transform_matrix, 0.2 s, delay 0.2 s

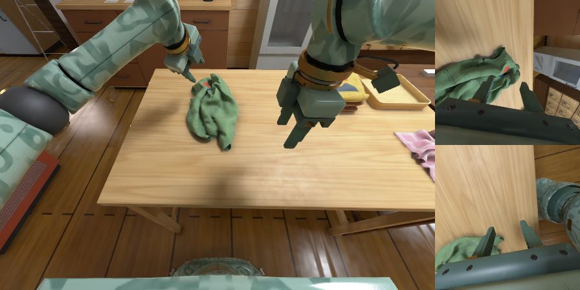R 425 -148 150, -1 1 -100, -100 1 1, 54. L 697 67 130, 51 -22 -83, 72 -41 56, 55. Base. Head 0 55. Camera 208 0 410, 57 0 -82, 0 -100 0
right matrix: -0.007 -1.000 -0.008 0.425 -1.000 0.007 0.013 -0.148 -0.013 0.008 -1.000 0.150; gripper: 0.054
left matrix: 0.460 0.724 0.514 0.697 0.887 -0.407 -0.219 0.067 0.051 0.557 -0.829 0.130; gripper: 0.055
base: 0.000 0.000 0.000
head: -0.002 0.962

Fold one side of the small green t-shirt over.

right matrix: -0.007 -1.000 -0.006 0.437 -1.000 0.007 0.015 -0.119 -0.015 0.006 -1.000 0.141
left matrix: 0.293 0.893 0.342 0.667 0.956 -0.270 -0.115 0.087 -0.010 0.361 -0.933 0.136
